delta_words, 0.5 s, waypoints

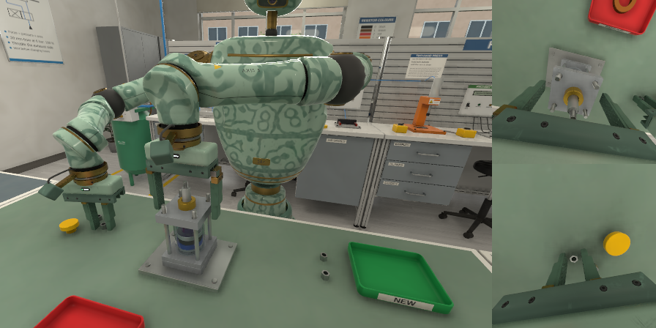R -336 338 448, 0 100 1, -100 0 2, 27. L -104 225 356, 0 100 0, -97 0 24, 104. Base. Camera 351, 1 37 93, 100 -2 0

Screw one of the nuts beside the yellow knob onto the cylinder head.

R up 2 tipaway 0 close 27 L right 20 up 80 cw 1 close 40 B500500500
